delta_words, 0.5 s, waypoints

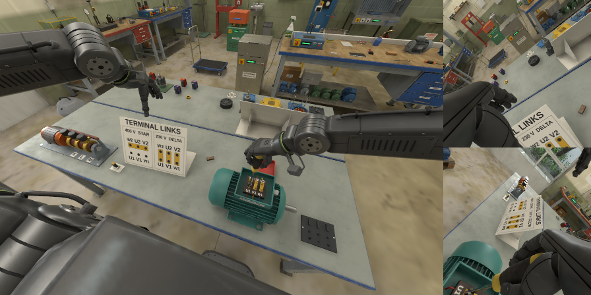R 114 406 272, 3 100 4, -88 1 47, 24, tips 13 20 104, 18 54 105, 3 60 105, -11 52 102, -23 53 92. L -220 275 412, 0 100 0, -12 0 -99, 81, tips 13 10 103, 18 -89 104, 3 -90 105, -11 -90 102, -24 -88 86. Base. Camera 802, 0 77 64, 100 0 0

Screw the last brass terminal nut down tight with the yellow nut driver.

R right 4 up 18 away 10 ccw 16 close 15t502520493i499486495m500493498r500500500 L tipaway 0 B499500500
